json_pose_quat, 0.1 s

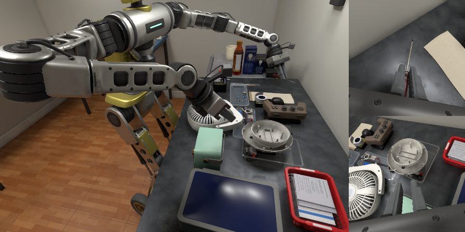R 444 -160 937, 44 50 -74, 75 -66 0, 17. L 562 479 807, 49 -31 -81, -55 -84 -1, 9. Base. Camera 559 -630 1271, -45 69 -57, 87 49 -8
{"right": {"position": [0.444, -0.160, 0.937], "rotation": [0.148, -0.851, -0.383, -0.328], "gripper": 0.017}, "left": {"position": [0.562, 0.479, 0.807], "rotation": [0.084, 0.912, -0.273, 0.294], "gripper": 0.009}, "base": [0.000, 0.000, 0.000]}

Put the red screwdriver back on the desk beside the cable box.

{"right": {"position": [0.444, -0.161, 0.936]}, "left": {"position": [0.564, 0.484, 0.778], "rotation": [0.082, 0.918, -0.256, 0.291], "gripper": 0.000}}
